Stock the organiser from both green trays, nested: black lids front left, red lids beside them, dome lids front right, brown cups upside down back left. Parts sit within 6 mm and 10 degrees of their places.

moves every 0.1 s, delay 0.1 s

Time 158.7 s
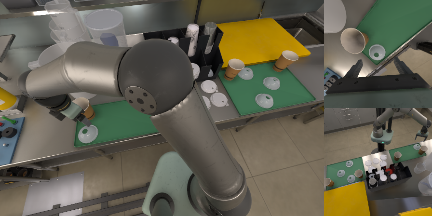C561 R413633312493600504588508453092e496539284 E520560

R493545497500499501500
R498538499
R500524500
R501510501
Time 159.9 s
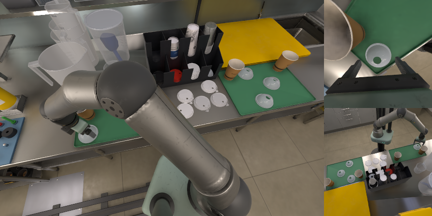C561 R408659310492600504589509454100e485550288 E520560

R500518500
R500512500
hold
R500501501
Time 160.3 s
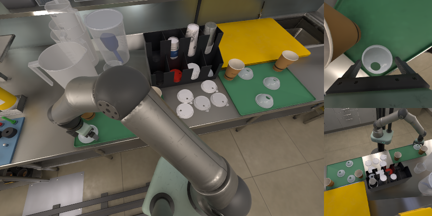C561 R408667309492600504589509454100e483554289 E520560

hold
hold
R500500500500500500474
hold
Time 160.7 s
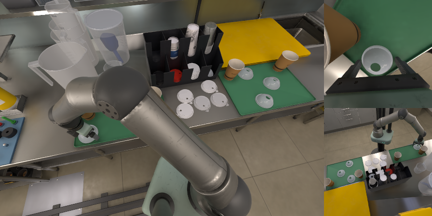C561 R408667310492600504589509454100e483554289 E520560

hold
hold
hold
hold
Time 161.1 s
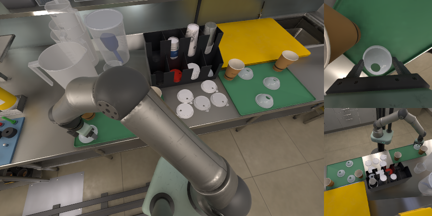C561 R408667310492600504589509454082e483554289 E520560

R500491500
R501477500
R505464503500501500500
R512458507500502500495
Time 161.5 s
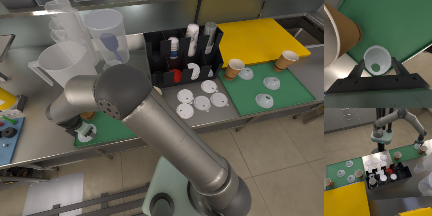C561 R408663310492600504589509454078e484552288 E520560

R522461512500503500500
R532470518500505500500
R539480523500506500500e532480503
R544488525500507499500
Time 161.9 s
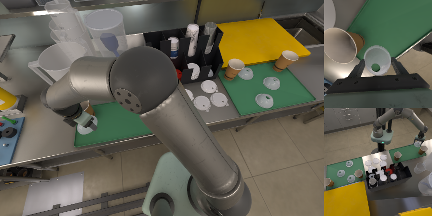C561 R418646315492600505586509450077e495541286 E520560

R546493526500507499500
R546494526500507500500
R547494527500508500500
R547495527500508500500
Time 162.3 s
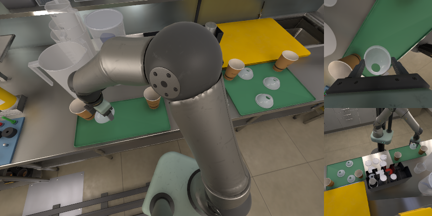C561 R438642326492600506580509441077e509534286 E520560

R547495526500507500500
R547494526500507500500
R546494527500507500500
R546494527500507500500
